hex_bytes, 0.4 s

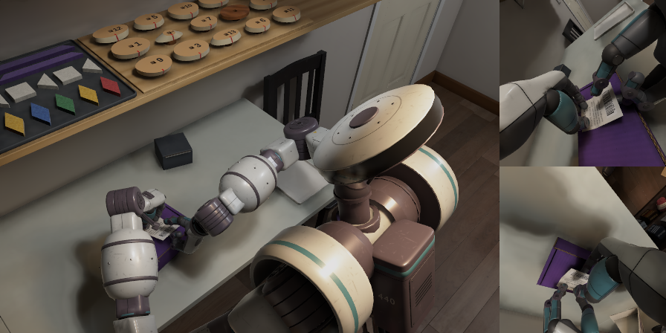R -164 1180 923, -76 33 55, 14 92 -36, 14, tips 21 34 153, 24 82 153, 9 54 91. L -233 1198 970, -14 99 10, -40 4 -92, 18, tips 20 -38 153, 30 -76 155, 6 -77 155. Base. Camera 2087, 5 69 72, 100 -7 0

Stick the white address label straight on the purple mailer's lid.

800800800800800800DDD80080E8007FE7FF80D800800800800800800800800800D9780F7F27F98097F3802800800800800800800
